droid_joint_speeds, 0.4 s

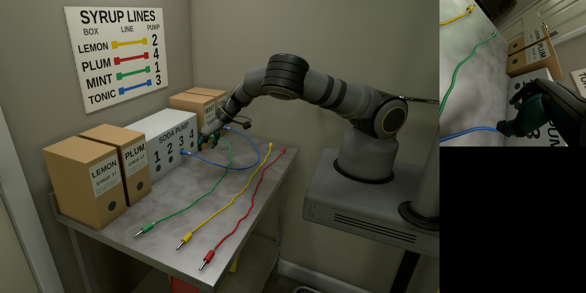R joints -43 66 -70 107 -65 -73 46, 548 -7 109, 27 -14 -95, 55 83 3, 22, tips 13 15 105, 13 63 105, 5 36 62. Torso joints 591. Base. Camera 105 769 539, 41 -81 -43, -89 -45 0

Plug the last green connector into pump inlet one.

[-0.24, -0.26, 0.32, 0.19, 0.32, 0.32, 0.94, 0.84, 0.001, 0.007, -0.001, 0.000, -0.011, -0.002, 0.000, 0.000, -0.003, -0.003, 0.000, 0.000, 0.000]
